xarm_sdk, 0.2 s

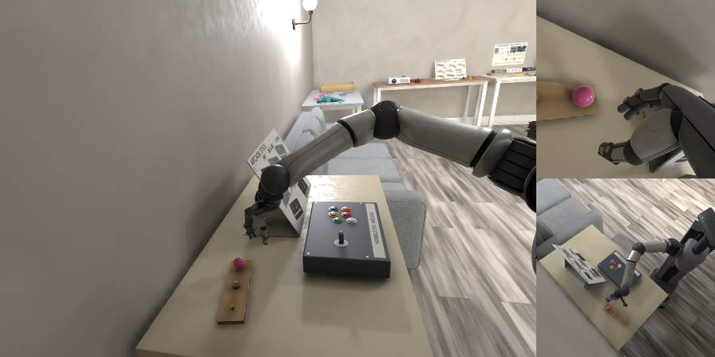R 603 -324 104, -6 9 -99, 61 -78 -11, 43, tips 13 11 105, 20 67 105, 5 67 105, -8 34 55. Base. Camera 542 379 553, 3 -93 -37, -100 0 -9
arm.set_servo_cartesian([603.0, -324.4, 103.7, -173.9, -0.4, 37.9])
arm.set_gripper_position(453)
arm.move_thumb(13.0, 11.3, 104.7)
arm.move_index(20.1, 66.9, 105.3)
arm.move_middle(5.3, 66.9, 105.3)
arm.move_ring(-8.4, 33.8, 54.5)
base.move(0.0, 0.0, 0.0)

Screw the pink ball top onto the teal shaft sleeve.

arm.set_servo_cartesian([655.1, -321.5, 92.8, -172.1, -0.1, 46.3])
arm.set_gripper_position(468)
arm.move_thumb(12.9, 11.2, 104.6)
arm.move_index(20.6, 68.0, 105.3)
arm.move_middle(5.3, 68.2, 105.3)
arm.move_ring(-8.4, 33.8, 54.7)
base.move(0.0, 0.1, 0.0)
